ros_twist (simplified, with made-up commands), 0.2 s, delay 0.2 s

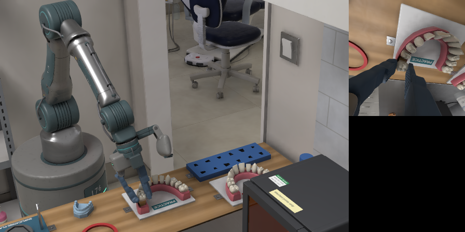R 522 -253 53, 33 -7 -94, 63 76 16, 25. Camera 1175 -1347 958, -40 80 -46, 90 43 -4

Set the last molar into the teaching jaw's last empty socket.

twist: {linear: {x: -0.001, y: -0.001, z: -0.022}, angular: {x: 0.00, y: 0.00, z: 0.00}}
gripper: {position: 0.000}
